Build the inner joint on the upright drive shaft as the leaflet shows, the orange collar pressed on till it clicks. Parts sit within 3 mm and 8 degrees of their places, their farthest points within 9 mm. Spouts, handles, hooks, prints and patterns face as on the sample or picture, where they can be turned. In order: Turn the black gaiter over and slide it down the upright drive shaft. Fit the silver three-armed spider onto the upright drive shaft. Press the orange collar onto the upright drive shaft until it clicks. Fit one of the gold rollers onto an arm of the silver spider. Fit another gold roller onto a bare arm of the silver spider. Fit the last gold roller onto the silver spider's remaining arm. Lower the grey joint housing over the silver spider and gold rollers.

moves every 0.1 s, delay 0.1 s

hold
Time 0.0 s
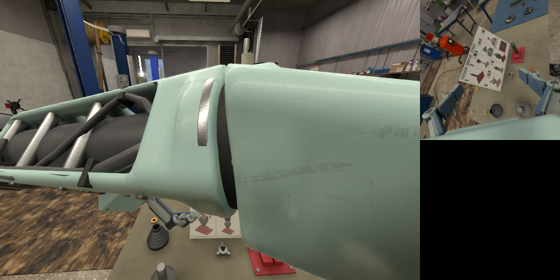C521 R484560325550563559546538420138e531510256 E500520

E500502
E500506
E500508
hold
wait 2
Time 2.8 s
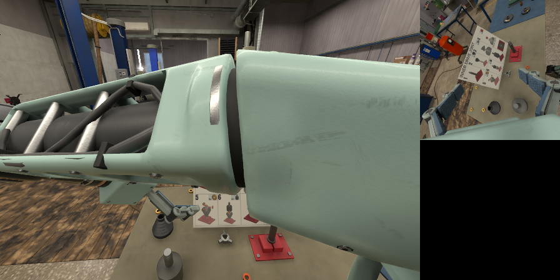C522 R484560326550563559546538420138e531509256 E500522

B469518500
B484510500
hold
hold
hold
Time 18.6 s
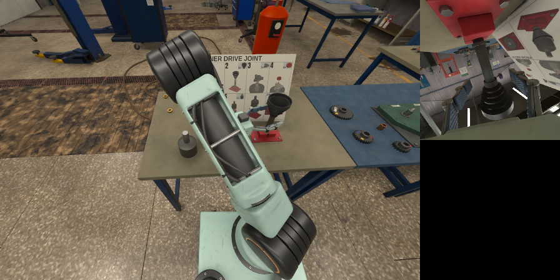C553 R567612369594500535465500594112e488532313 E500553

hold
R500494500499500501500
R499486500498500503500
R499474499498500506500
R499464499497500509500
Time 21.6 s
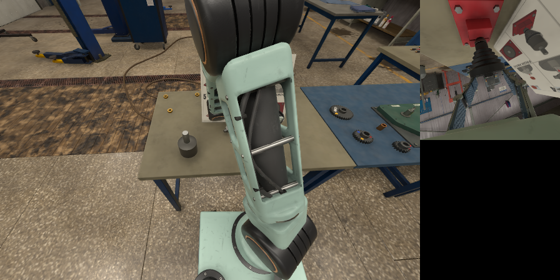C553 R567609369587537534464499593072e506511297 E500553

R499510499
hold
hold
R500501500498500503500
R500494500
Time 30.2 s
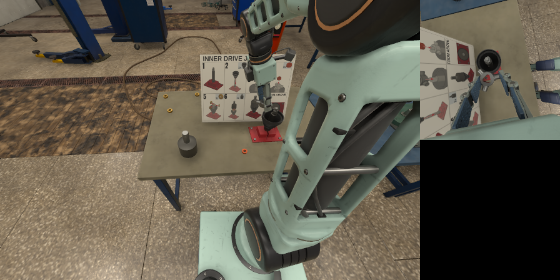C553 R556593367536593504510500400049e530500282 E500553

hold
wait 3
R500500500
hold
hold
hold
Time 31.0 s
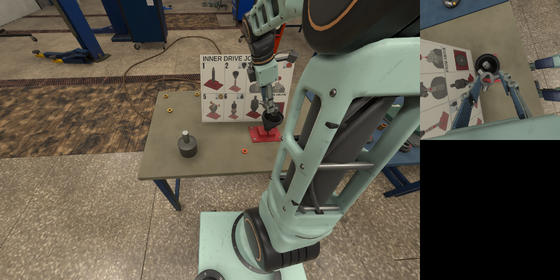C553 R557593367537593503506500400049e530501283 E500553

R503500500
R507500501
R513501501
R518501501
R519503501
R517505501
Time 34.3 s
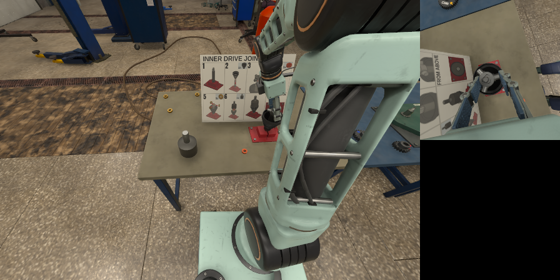C553 R568606368538592503506501400052e531502288 E500553

R500499500499500501500
hold
R500500500
hold
hold
hold
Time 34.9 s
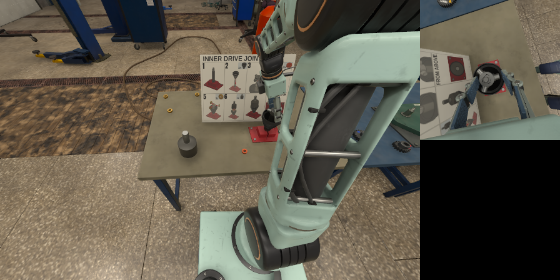C553 R569606368537593502506500400063e531502289 E500553

R500493500
R498485499500500500497
R491479491500498500500
R481482482500496500491
R469501472500493501500
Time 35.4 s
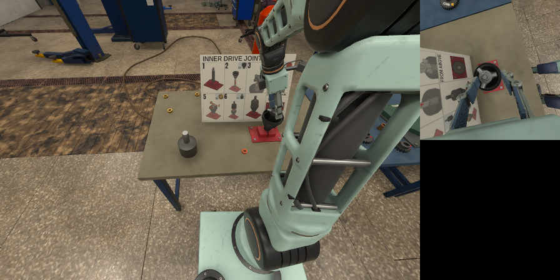C553 R564598364537593504509500400054e531500281 E500553

R462524466499490501491
R461538464499487501500
R464542466499486501495
R470542471499486501500
R476540478500487501500
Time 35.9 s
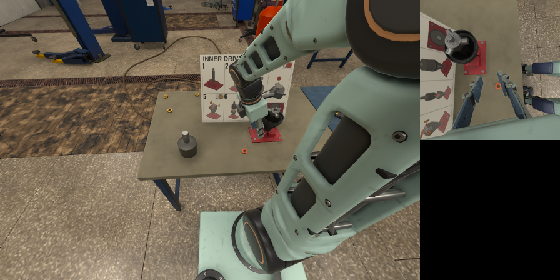C553 R545617346535593512532500405042e531498270 E500553

R486531487500491501500
R494519494499495501500
R498509498
hold
hold
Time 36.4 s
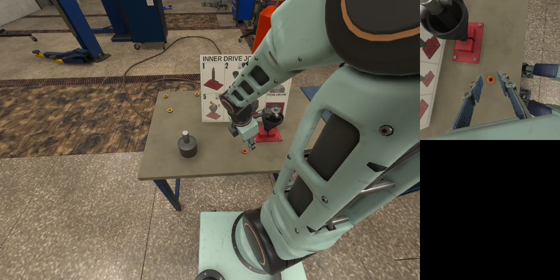C553 R541626342533593515541500409042e530498273 E500553

hold
hold
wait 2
R500505501
R500510501
R500515501
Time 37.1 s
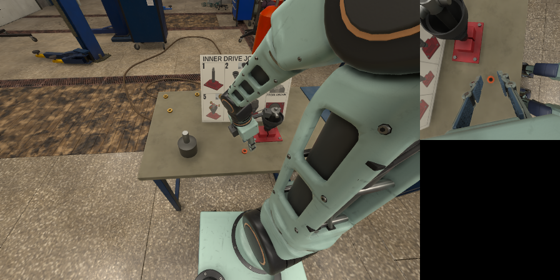C553 R541628342533593515541500409042e529499275 E500553

R499519502
R499520502
R499518501
R500513500
R500509500
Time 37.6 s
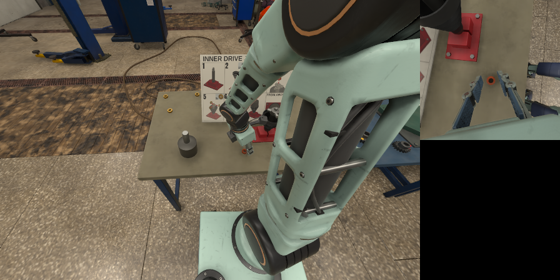C553 R541637343533593514541500409042e525501284 E500553

R500506500
R500504500
hold
R500502500500499500500
hold
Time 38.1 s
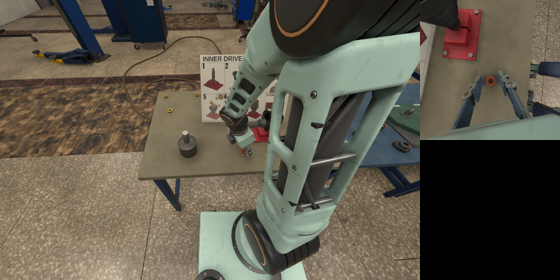C553 R541639343533593515541500409042e525502285 E500553

hold
R500501500500500500490
R500500500500500500490
R500500500500500500490
R500500500500500500463
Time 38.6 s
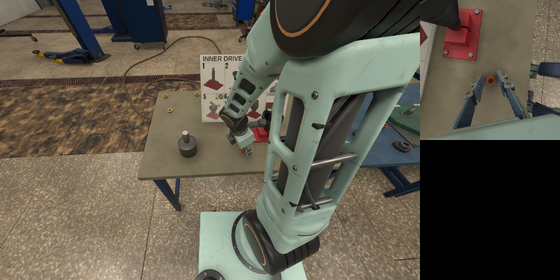C553 R541639343533593515542500409032e525502285 E500553

hold
hold
hold
hold
hold
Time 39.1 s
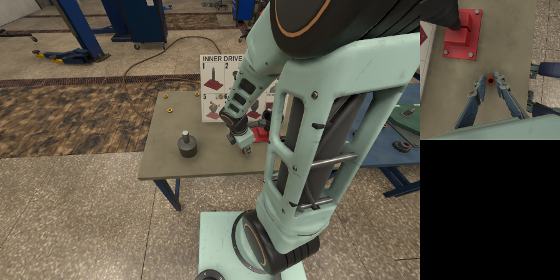C553 R541639343533593515542500409023e525502285 E500553

hold
hold
R500493500
R501483501
R505469506
R509457511500499500500
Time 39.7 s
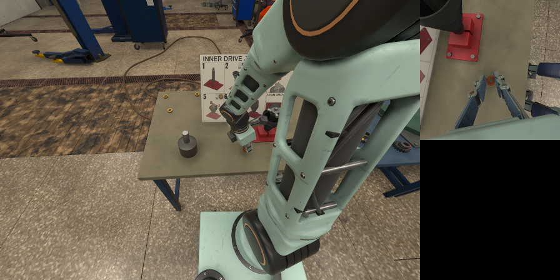C553 R542632344533593515542500409023e528500278 E500553

R514448517
R519443522500499500500
R523444527
R526446529500498499500
R527455529500498499500
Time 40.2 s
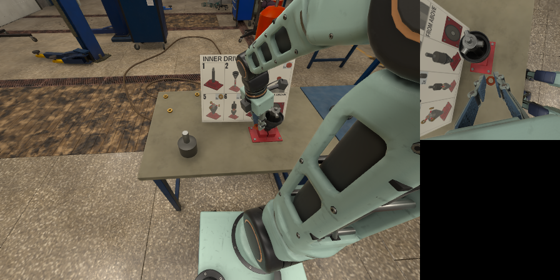C553 R552602356532594516544500410023e533497267 E500553

R527465527500499499500
R522484521500499499500
R514500512
R507504505
hold
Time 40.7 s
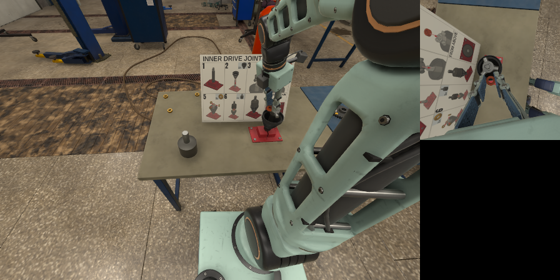C553 R562594365532593516546500411023e533498272 E500553

hold
hold
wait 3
R504501503
R508502505
R514504507
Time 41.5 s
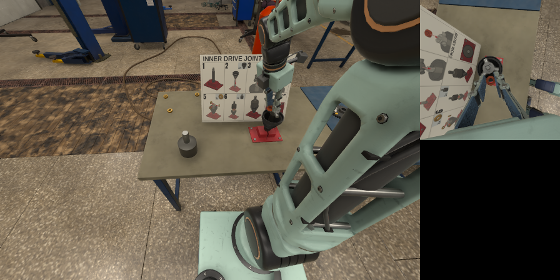C553 R563594366532593516546500411023e533498274 E500553

R518505509
R516506508
R511508506
R506510502
R503513501
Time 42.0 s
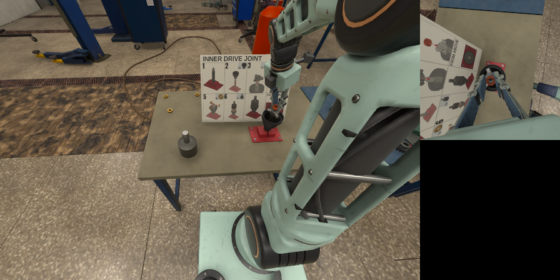C553 R570596370532593517546500411023e534499279 E500553

R502515501
R502516501
hold
hold
R500510501
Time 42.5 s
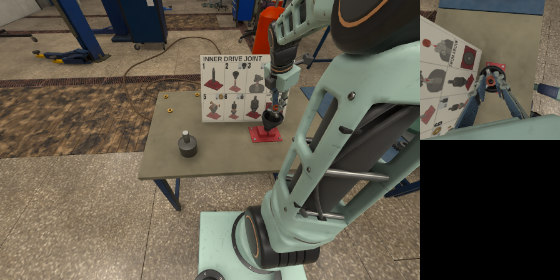C553 R570598370532593517545500411023e534500280 E500553

hold
R500508501
R500505501
R500502501
hold
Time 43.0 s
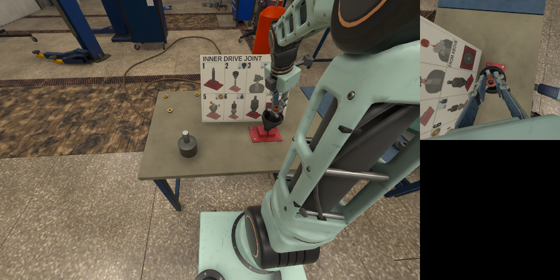C553 R570598370532593516546500411023e534499279 E500553

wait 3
R499503501
R499504501
R500504500
R499504501
R499504502
R500504502
R500504501
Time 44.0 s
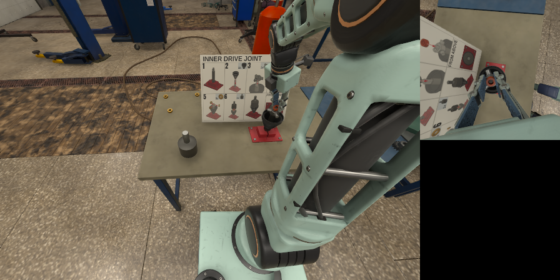C553 R570598370532593516545500411023e534500280 E500553

hold
R501503500
R500504500
hold
R499504499
hold
R498504500
hold
R498504501
R497504501
R498504502
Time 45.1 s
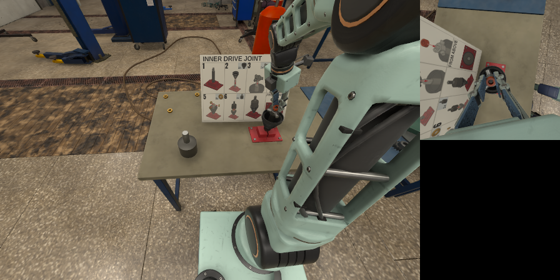C553 R570598370532593517545500411023e534499279 E500553

R498504503
hold
R499503503
R500504504
hold
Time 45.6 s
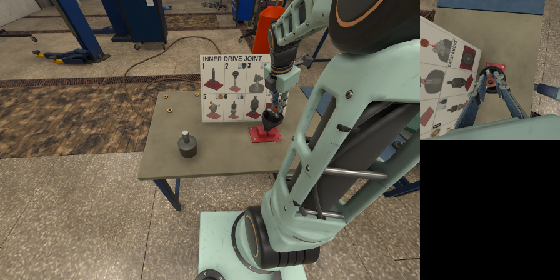C553 R570598370532593516545499411023e534500280 E500553

R501503503
hold
R502503503
R503503502
R503503501
hold
R503503500
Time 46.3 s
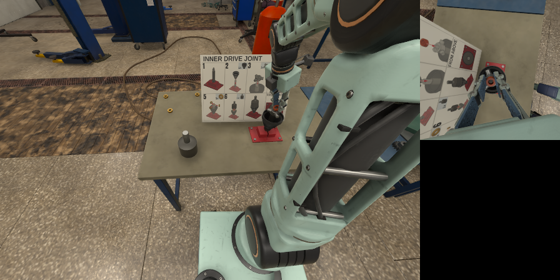C553 R570598370531594516546500411023e534500280 E500553

R503504499
R502504498
hold
R501504497
hold
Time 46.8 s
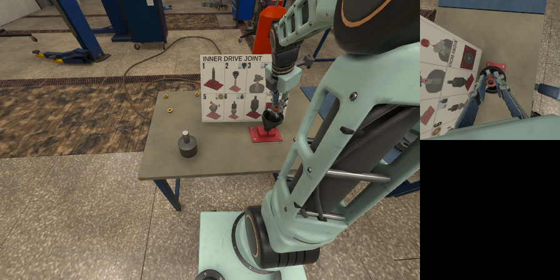C553 R570598370531593517546501411023e534499279 E500553

R500504497
R499504497
R498504497
R497504498
hold
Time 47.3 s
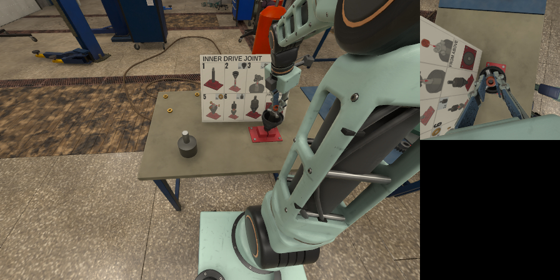C553 R570598370532593517546501411023e534499278 E500553

R496504499
R495505499
R495504501
hold
R495504502
R495504503
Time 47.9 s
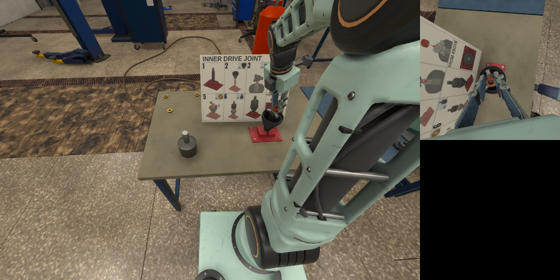C553 R570598370533593516545500411023e534500279 E500553

R495504504
R496504505
R496504506
R497503505
R498503504
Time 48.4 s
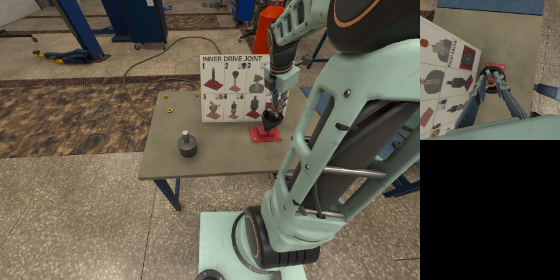C553 R570598370533593515545499411023e534500281 E500553

R498503503
R499503501
R499503500501500500500
R499503499
R499503498
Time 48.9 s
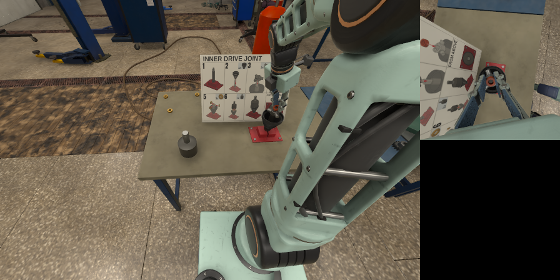C553 R570598370532593516545500411023e534499279 E500553

R499504498
R500504498
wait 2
R501504497
R502504496
hold
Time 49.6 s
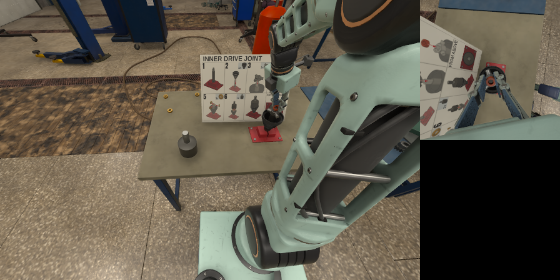C553 R570598369532593517545501411023e534499278 E500553

R503504495
R504504494
R504505493
R505505492
R501500500500500500500
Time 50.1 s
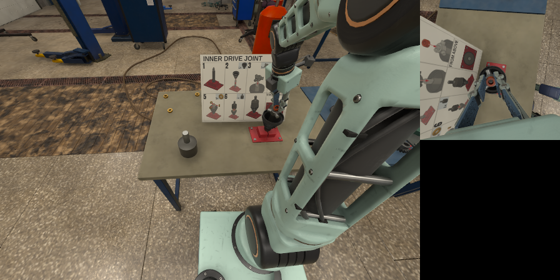C553 R570598369532593518546502411023e534499277 E500553

hold
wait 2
R501500499
hold
R501502499
R501504499
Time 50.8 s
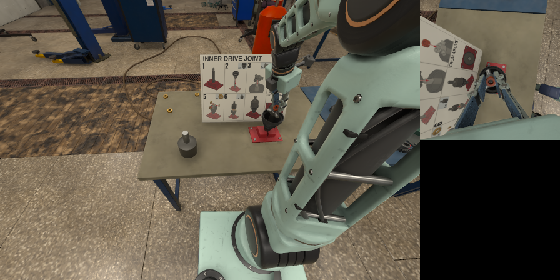C553 R570598369531593518546502411023e534499278 E500553

R501508499
R501514499
R500517499
R500520499
hold
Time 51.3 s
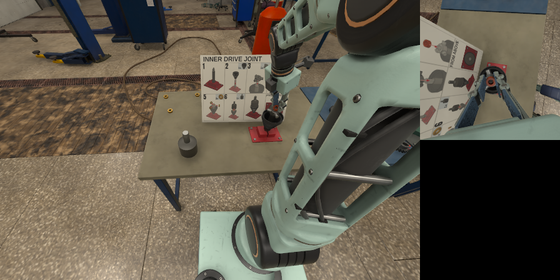C553 R570598370532592520546503411023e534499279 E500553

hold
R500520499
hold
R500519499
R500515499
R500509499
R501505499
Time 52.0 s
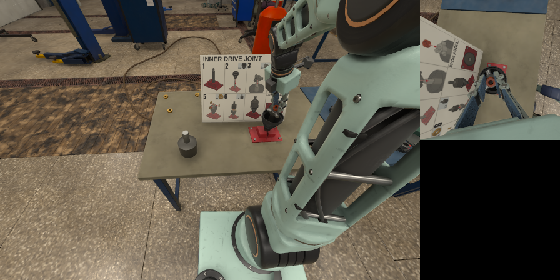C553 R570598370532593519546503411023e534499278 E500553

R501501499
R501500500499500501500
R501500500498500503500
R502500500496500505500
R502501500494500508500
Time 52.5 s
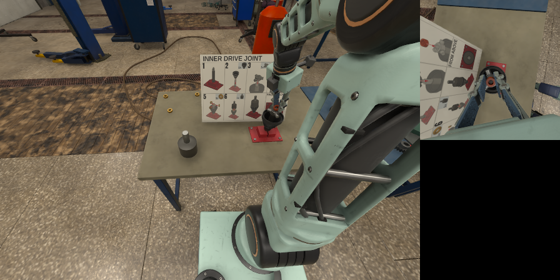C553 R571598370527595515546501411023e535500280 E500553

R503501500494500510500
R503502500493501511500
R503502501493500510500
R503502501493500509500
R502501500495500507500
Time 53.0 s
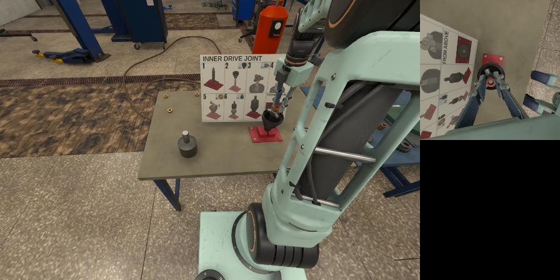C553 R571599370506600503546500411023e539503290 E500553

R502501500497500505500
hold
R501501500499500500500
hold
hold
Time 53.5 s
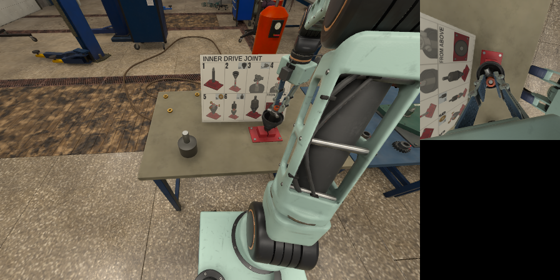C553 R572599370501600499546499411023e541505293 E500553

hold
R501501499
R501502499
R501504499
R501507500
R501511500
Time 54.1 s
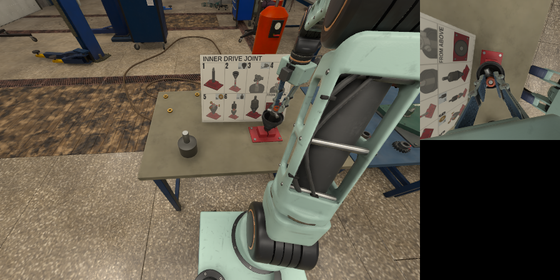C553 R572599371501600500546500411023e541504293 E500553

R501515499
R501518499
R501520500
hold
hold
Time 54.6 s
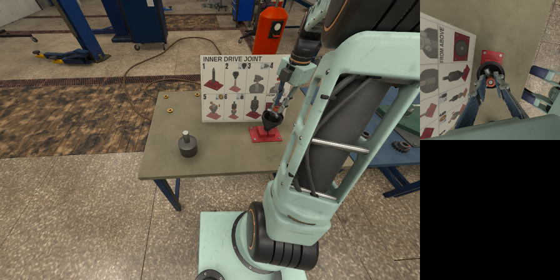C553 R572600371501600501546501411023e541505294 E500553

R501512499
R501504499498500499510
R501502499498500499508
R501500499
hold
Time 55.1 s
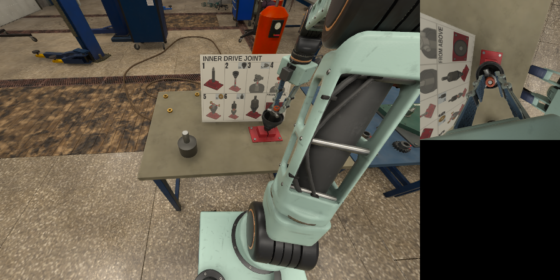C553 R572599370501600499546499411031e541504293 E500553

hold
hold
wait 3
R499501501
hold
hold
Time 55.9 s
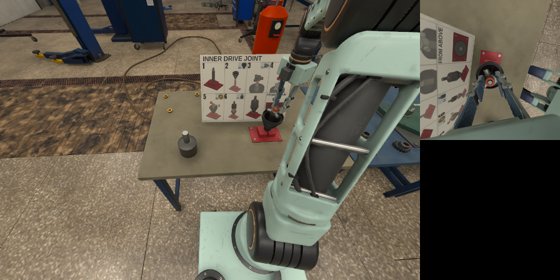C553 R572599370501600499546499411031e541504293 E500553

hold
R500494500
R500487500
R500489500
hold
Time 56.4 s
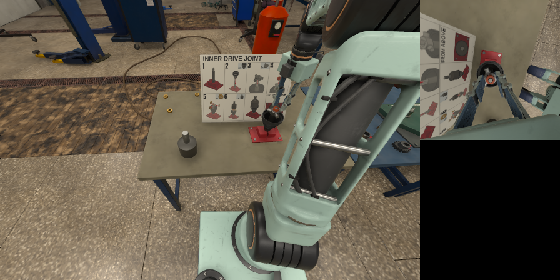C553 R572596370501600499546499411031e540504292 E500553

hold
R500500500500500500485
hold
hold
hold
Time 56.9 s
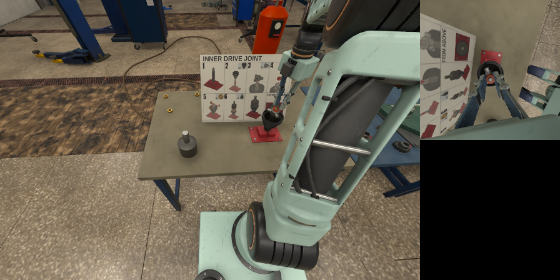C553 R572596370501600499546499411016e540504292 E500553

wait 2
R500502500
R500504500
R500506499
R500508499
R500511500
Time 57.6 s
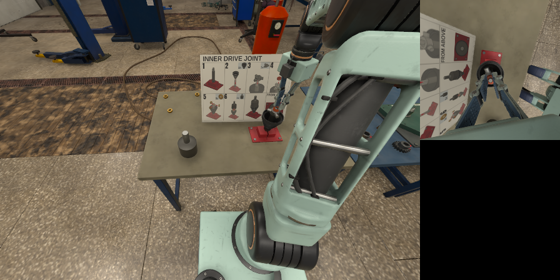C553 R572597370501600499546499411016e540504292 E500553

R500515500
R501518499
R501519499
R501520499
hold
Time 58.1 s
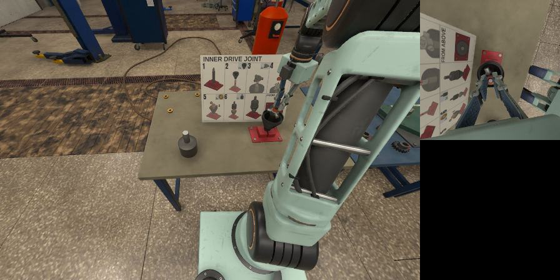C553 R572597371501600501546500411016e541504294 E500553

hold
R501513500
R499505499
R493491496
R483478492
R463481489
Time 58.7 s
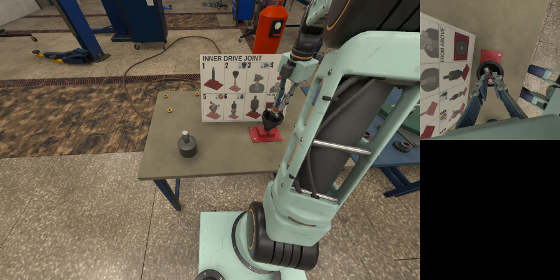C553 R569594369501600499546499411016e539503289 E500553

R446496489
R439507494501500500500
R437510500502499500503
R438513507504496499500
R438514512507493499504
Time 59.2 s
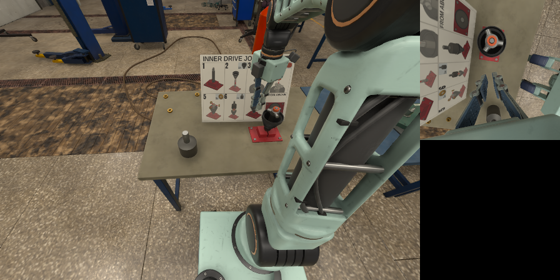C553 R539595366502600502547500412019e532500282 E500553

R441515516510490498500
R441515520512488497505
R442515523513488496500
R443514526513488496504
R444515529513488495500
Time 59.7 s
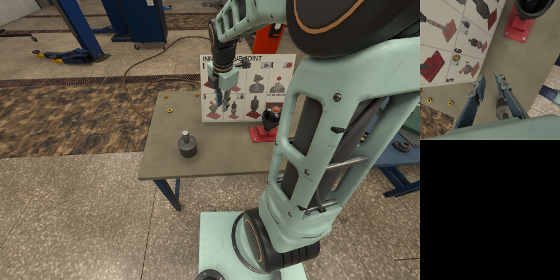C553 R507603377507597522564513424029e525502285 E500553

R445515532513489495504e472511519
R447515533513489494500
R448514535513489493504
R450514537513489493500
R451514538513489492505
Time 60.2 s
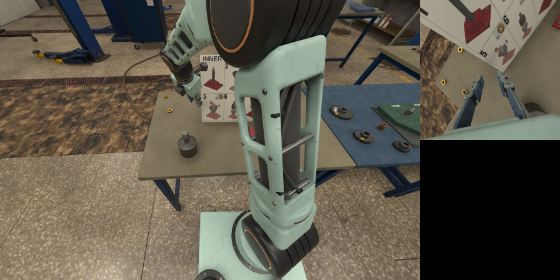C553 R478611394511588546580519443040e507510297 E500553

R452514540513489491500
R453515542513490491500
R455514544513490490500
R455514544513490490500
R456515545514491489500
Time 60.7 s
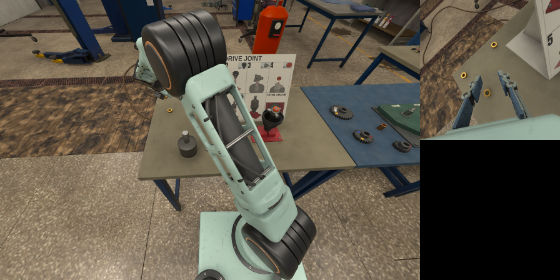C553 R451619417514574566592514464045e485531308 E500553

R459515545514492489500
R464515541512492490500
R471514536511493490500
R481512525509495492500
R490510515506497495500
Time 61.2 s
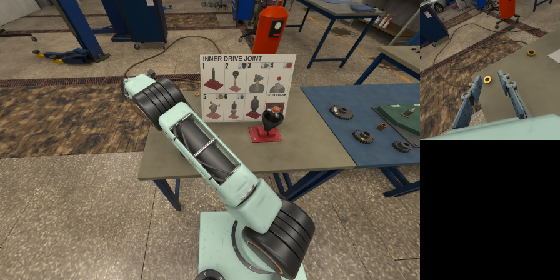C553 R431627437517556581598502478045e471561317 E500553

R498503508
hold
hold
R501500501
hold
